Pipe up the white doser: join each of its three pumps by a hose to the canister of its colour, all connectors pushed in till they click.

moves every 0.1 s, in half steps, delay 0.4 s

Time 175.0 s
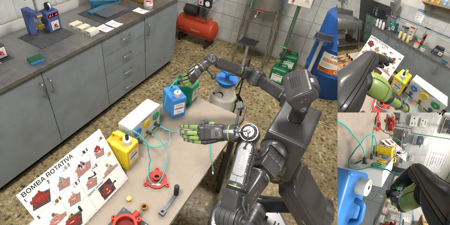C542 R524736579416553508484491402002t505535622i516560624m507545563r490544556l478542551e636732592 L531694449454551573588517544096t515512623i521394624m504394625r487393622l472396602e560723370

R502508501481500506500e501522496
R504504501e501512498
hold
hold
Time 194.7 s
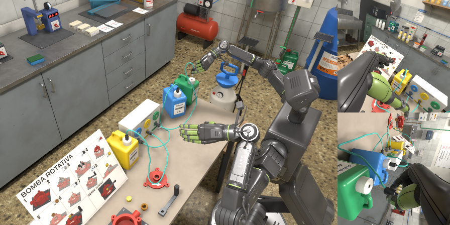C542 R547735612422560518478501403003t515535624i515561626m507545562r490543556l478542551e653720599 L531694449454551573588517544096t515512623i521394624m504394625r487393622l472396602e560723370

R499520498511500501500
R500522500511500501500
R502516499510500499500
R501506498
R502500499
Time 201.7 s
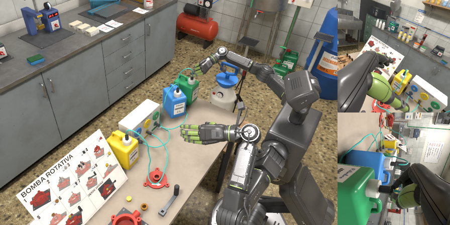C542 R545743613418556510478485404000t512542622i516558626m506545563r490542556l478542551e650728598 L532694448454551573588517544096t515512623i521394624m504394625r487393622l472396602e561723369

Rt502484501i499513500r500499505l500499504
Rt501486501i499512501
Rt501495500i500504500r500500502l500500502
Rt500499500m500500501r500500502
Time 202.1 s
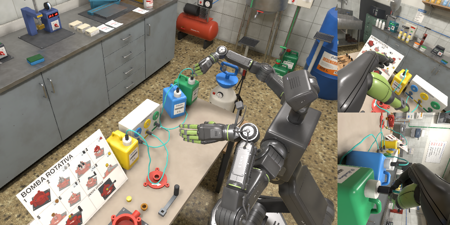C542 R545742613420558510478486404000t513540623i516557625m507545565r490542558l479541553e651727598 L531694449454551573588517543096t515512623i521394624m504394625r487393622l472396602e561723369

R502496499t500501500i500499500r500500502l500500502
R508490498r500500502
R524478497
R543466496r500499501
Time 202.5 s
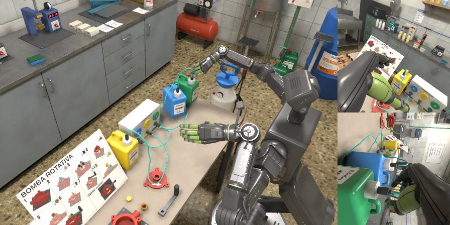C542 R546742613420559510478486403019t515523624i515570626m507544573r490541563l478540557e652727598 L531694449454551573588517544096t515512623i521394624m504394625r487393622l472396602e561723369

R559452495r500499501l501499501e558480514
R569438492e564474511
R569428492e560476505
R565426494e549478502
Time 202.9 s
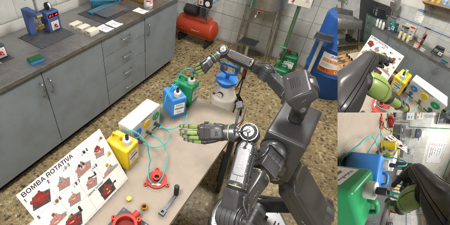C542 R548740612420559510478487403017t515524624i515569626m507544574r490541565l478540559e654726599 L531694449454551573588517544096t515512623i521394624m504394625r487393622l472396602e561723369

R562424492e544476500
R560424493e541476498
R555432494e533476499
R546442495
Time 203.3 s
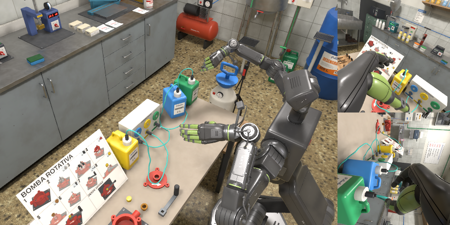C542 R561727611419558511477487403017t515524624i515569626m507544574r490540566l479539560e667721601 L531694449454551573588517544096t515512623i521394624m504394625r487393622l472396602e561723369

R534458496
R526468497
R514480498
hold
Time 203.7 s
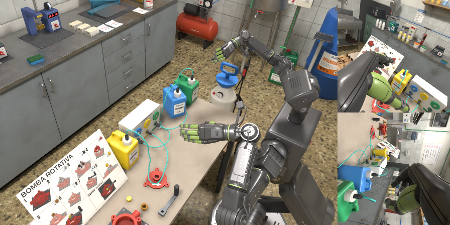C542 R574711609419558511478487403017t515524624i515569626m507544574r490540566l479539560e676716601 L532694449454551573588517544096t515512623i521394624m504394625r487393622l472396602e560723369

hold
hold
hold
hold
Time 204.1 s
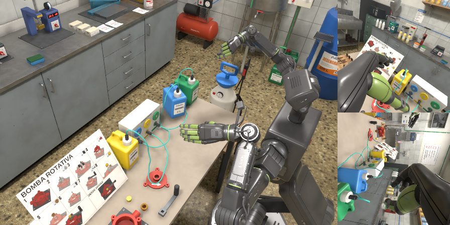C542 R580705608420558511478487403017t515524624i515569626m507544574r490540566l479539560e679714600 L531694449454551573588517544096t515512623i521394624m504394625r487393622l472396602e560723370

hold
R500500500
hold
hold
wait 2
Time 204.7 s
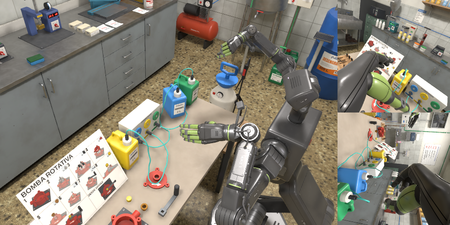C542 R580705608420558510478486403017t515524624i515569626m507544574r490540566l479539560e678714600 L531694449454551573588517544096t515512623i521394624m504394625r487393622l472396602e560723370

hold
hold
hold
hold
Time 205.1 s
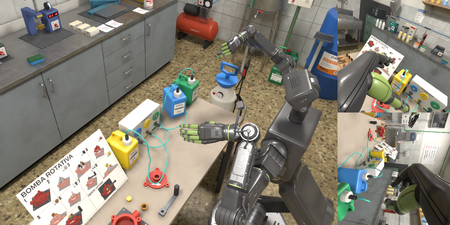C542 R580705609420558510478486403017t515524624i515569626m507544574r490540566l479539560e678714600 L531694449454551573588517544096t515512623i521394624m504394625r487393622l472396602e560723370

hold
hold
hold
